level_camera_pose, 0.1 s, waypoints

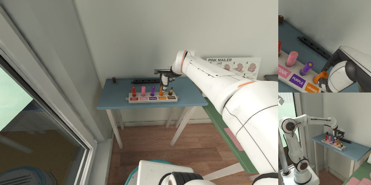R 159 428 520, -1 100 4, -4 -4 100, 8, tips 21 45 176, 23 85 178, 10 64 89, -14 61 80, -31 59 73. Base. Camera 515, 0 67 74, 100 0 0
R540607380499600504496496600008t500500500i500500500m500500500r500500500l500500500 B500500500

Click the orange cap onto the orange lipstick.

R540609380500600504496496600000t503524493i503476491r499500500l501500501
